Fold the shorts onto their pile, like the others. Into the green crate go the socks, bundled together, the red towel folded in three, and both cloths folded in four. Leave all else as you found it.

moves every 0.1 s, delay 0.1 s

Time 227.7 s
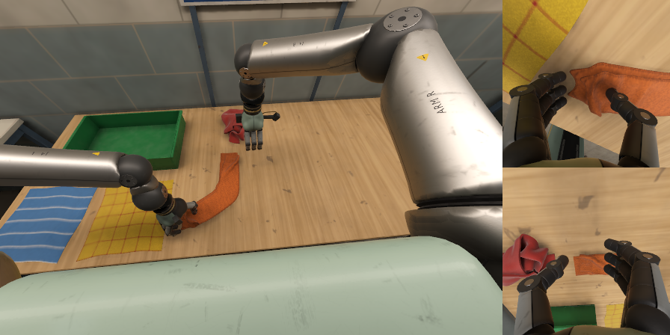C557 R500630368500600498511498401056t500463645i523536647m500536647r477536647e557532330 L437658296503600503574496567061t500540645i523462646m500461646r477461646e370551286 E495557

R529495492 L501501499
R523497493501500500500 L501501499
R515499495
R507499497 L500500499
hold
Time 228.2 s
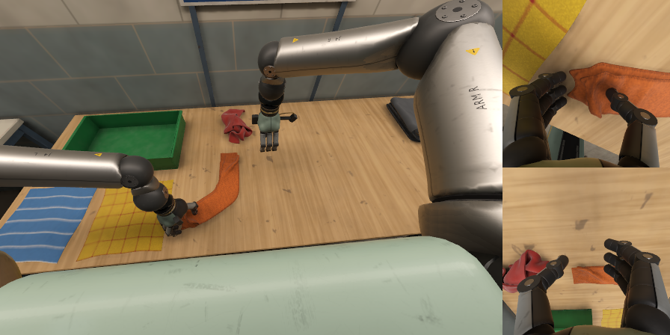C557 R512628365500600500511500401055t500463645i523536647m500535647r477536647e571530328 L437659296503600503574496567061t500540645i523462646m500461646r477461646e370552286 E495557

hold
hold
Lt500501500
hold
R500499500
hold
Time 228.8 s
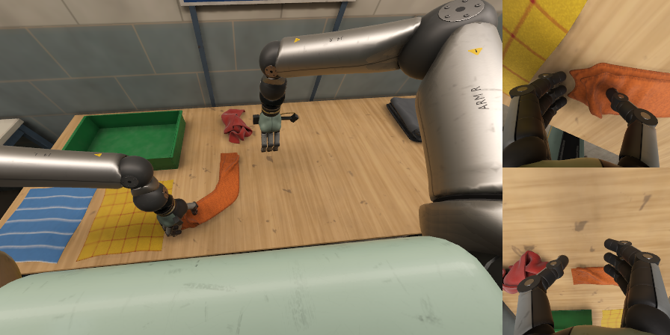C557 R513628365500600500511500401055t500463645i523536647m500535647r477536647e571530328 L436659296503600503574496567061t500541645i523462646m500461646r477461646e370552286 E495557

R500500500
hold
hold
hold
L501500499
L501501499
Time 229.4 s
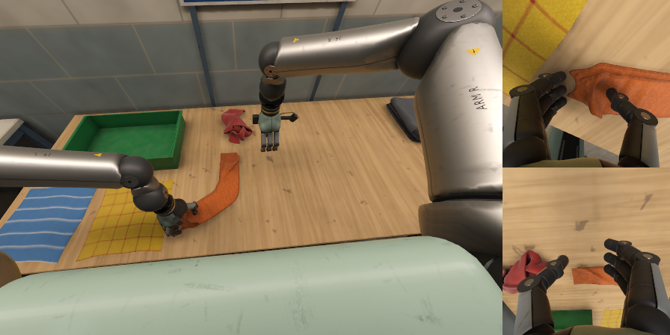C557 R512628366500600500511500401055t500463645i523536647m500535647r477536647e571530328 L437659296503600503574496567062t500541645i523462646m500461646r477461646e370552286 E495557

hold
hold
L500501499
L500502499
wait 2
L501502500t500499500i500501500m500501500r500501500
L502502501t500495499i500503500m500503500r500503500
L503502501t500490499i500505500m500505500r500505500
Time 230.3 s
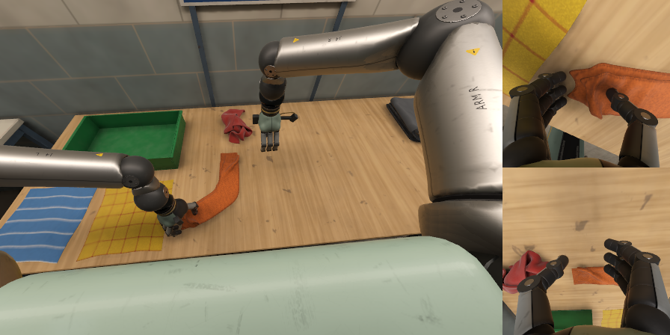C557 R512628366500600500511500401055t500463645i523536647m500535647r477536647e571530328 L437659296503600502574496567061t500540645i523462646m500461646r477461646e370552286 E495557

L503502501i500505500
L503502501t500488499i500507500m500507500r500508500
L503502501t500492499i500506500m500507500r500507500
L503502501t500490498i500507499m500508499r500509499
L502502501501500499500t500493499i500506499m500507499
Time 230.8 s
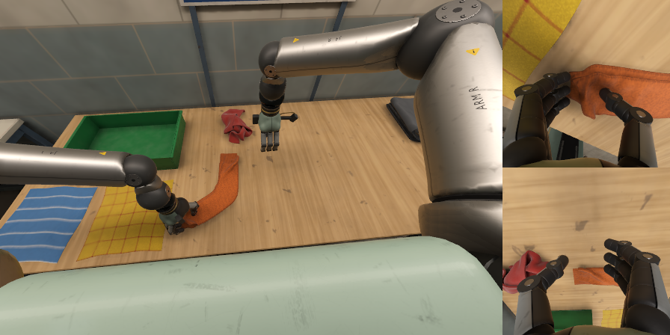C557 R512628366500600500511500401055t500463645i523536647m500535647r477536647e571530328 L438659298503600502574496567043t500529643i523469646m500468646r477467646e371552288 E495557

L502501501t500492498i500507499m500507499r500508499
L503501500t500492499i500507500m500506500r500507500
L503501500t500493499i500506500m500506500r500506500
L503501501t500494499i500505500m500505500r500505500
L503501501t500495500i500505500m500505500r500505500
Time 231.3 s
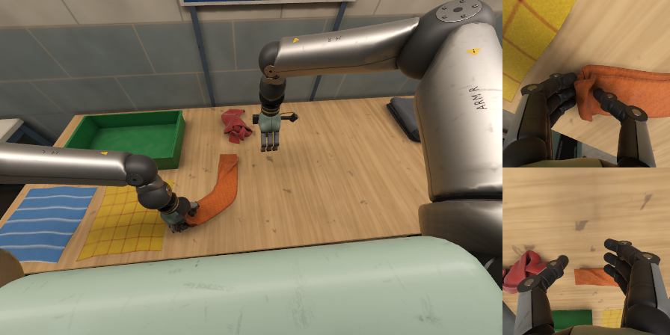C557 R512628366500600500511500401055t500463645i523536647m500535647r477536647e571530328 L439660298504600503574495567023t500519642i523478645m500478645r477477645e371553288 E495557

L503500500t500496500m500504500r500504500
L502500500t500496500i500504500m500504500r500504500
L502500501501500499500t500496500i500504500m500504500r500504500
L502500501
L502500500t500497500i500503500m500503500r500503500
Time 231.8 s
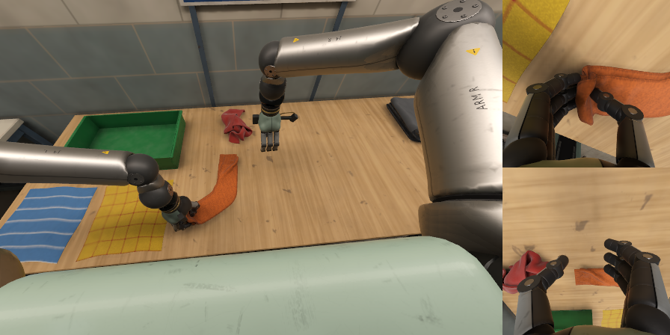C557 R512628366500600500511500401055t500463645i523536647m500535647r477536647e571530328 L440660299505600504574494567012t500514642i523484645m500484645r477483645e372553288 E495557

L503500501t500496500i500504500m500503500r500504500
L503500501t500496499i500504499m500503499
L502500501t500495499i500504499m500504499r500504499
L502500500501500499500t500496499i500504499m500504499r500504499
L503500500t500496499
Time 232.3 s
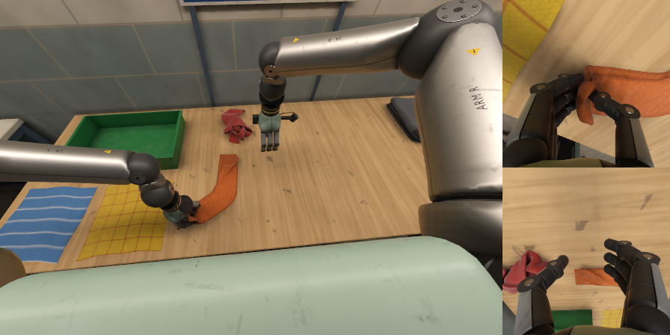C557 R512628366500600500511500401055t500463645i523536647m500535647r477536647e571530328 L440660300505600504574494567005t500509641i523488645m500487645r477488645e372553289 E495557

L502500500t500496499i500503500m500504499
Lm500505499r500502500
L501500500
Lt500496499i500502499r500502500
Li500503499m500506499r500502500
hold
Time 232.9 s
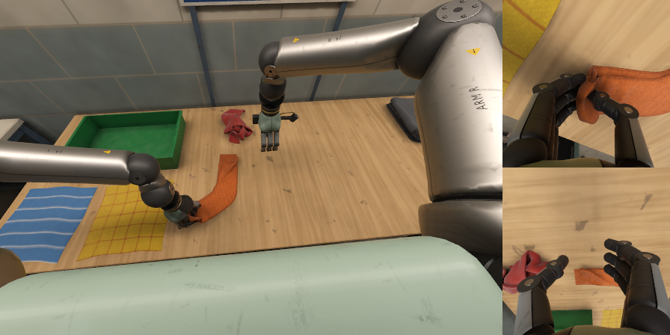C557 R512628366500600500511500401055t500463645i523536647m500535647r477536647e571530328 L441660300506600505574493567003t500508642i523491645m500487646r477491645e372553289 E495557

Lt500495499r500502500
Lt500495498r500502499
Lt500494498i500503499m500507498r500503499
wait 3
L501496501499500501500
Re498502501 L502491502497500503500e513490514
Re497498500 L506485504495500506500m500508498
L508481506493500509500
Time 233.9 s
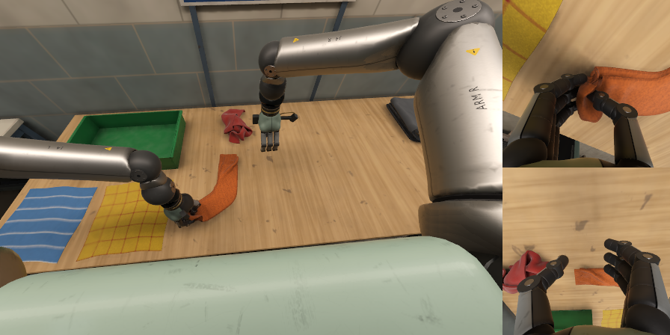C557 R512628366500600500511500401055t500463645i523536647m500535647r477536647e571530328 L442658301504600503574495567003t500508642i523492644m500487646r477493645e375551292 E495557

L511480508492500509500
L514481511493500509500t500494497
L515484513493500509500e542480527
L517487514493500509500e547477526
L519491516493499508500e549480522
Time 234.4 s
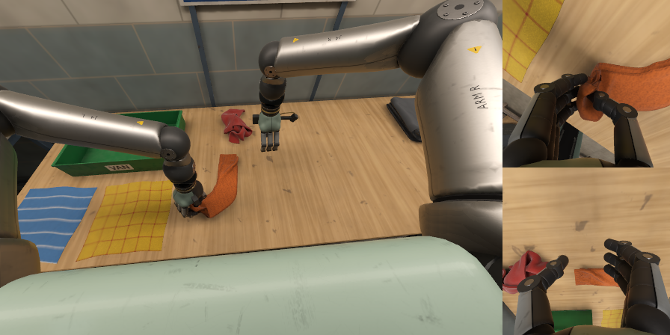C557 R512628366500600500511500401055t500463645i523536647m500535647r477536647e570529328 L447648306488599489573516566003t500508642i523493644m500487647r477493645e393541306 E495557

L519495516492500508500i500503500r500502500e551484519
L519498516492500509500e554488517
L519500516493500509500e556493514
L517505515493500509500t500493497m500509497r500502499e553502511
L515510513492500509500e554510509
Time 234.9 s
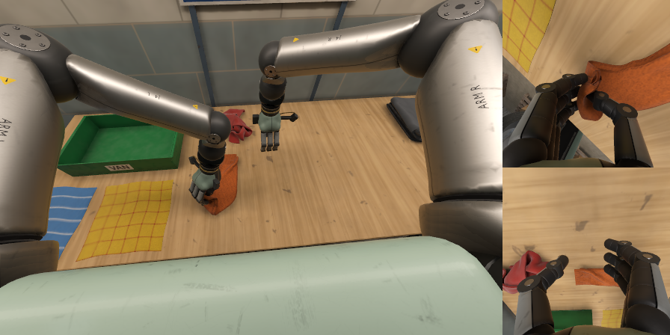C557 R512628366500600500511500401055t500463645i523536647m500535647r477536647e570529327 L457646314472593475569537562003t500508642i523493645m500487647r477494645e421533316 E495557

L511515509492500509500e552514506
L508516507493500508500e547518503
L504513503495500506500e532517501
L501509501498500504500e520512500
Lt500494498
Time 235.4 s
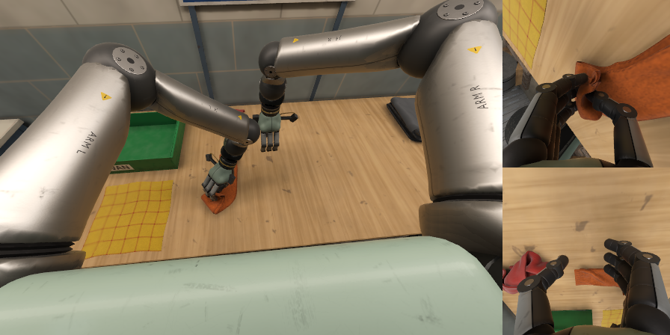C557 R512628365500600500511500401055t500463645i523536647m500535647r477536647e570529327 L462653319459583462561556556002t500507642i523493645m500487647r477494645e446540319 E495557

R499499498 L499501499500500500500
Li500503499
hold
Lt500493497r500502499
hold
L499499498
hold
